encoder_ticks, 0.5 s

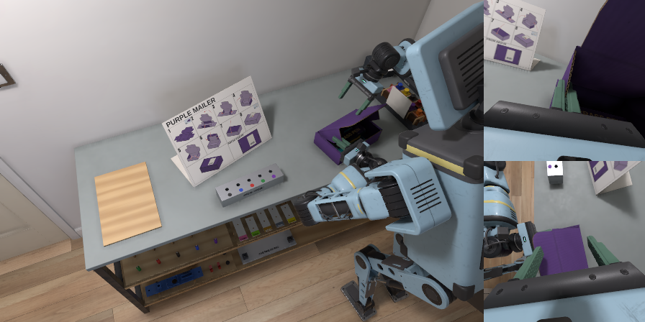R joints 116 12 -73 90 91 -82 -21, 494 78 268, 4 42 -91, 98 15 11, 85. L joints 61 29 -84 123 -50 -100 87, 469 123 113, 98 20 -6, 21 -98 5, 2. Torso joints 396. Base. Camera -192 812 1184, 55 -22 -81, -42 -91 -4
3368,2181,1221,3077,3088,1112,1806,85,2746,2381,1095,3453,1473,909,3039,2,396,0,0,2048

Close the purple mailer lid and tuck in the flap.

3329,2209,1207,3116,3061,1134,1801,85,2752,2410,1087,3470,1492,941,3023,0,396,0,0,2048
